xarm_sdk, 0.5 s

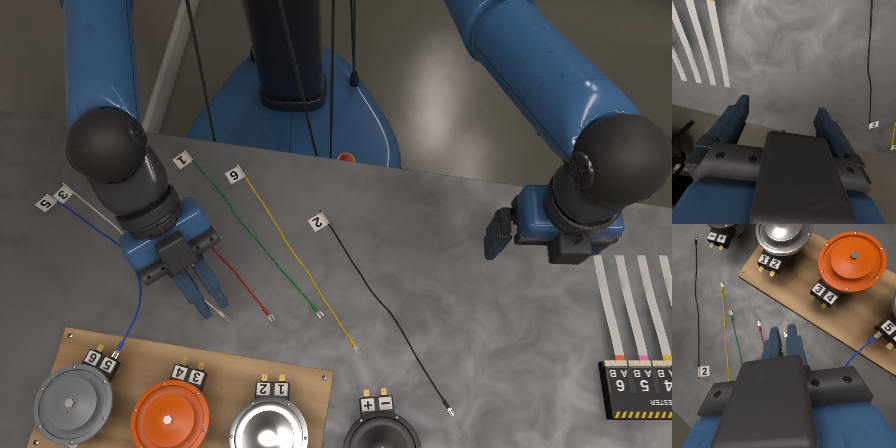R 606 -18 67, 53 38 -76, 58 -81 0, 12. L 542 367 114, 0 0 -100, 0 -100 0, 94. Camera 773 140 775, -36 -1 -93, -3 100 0
right.set_servo_cartesian([606.2, -17.8, 66.9, 179.9, -40.3, 35.8])
right.set_gripper_position(106)
left.set_servo_cartesian([542.2, 367.2, 114.3, -180.0, 0.0, 0.0])
left.set_gripper_position(850)

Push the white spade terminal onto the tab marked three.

right.set_servo_cartesian([610.5, -14.3, 40.1, 180.2, -46.4, 38.5])
left.set_servo_cartesian([541.9, 367.2, 114.3, -180.0, 0.0, 0.0])
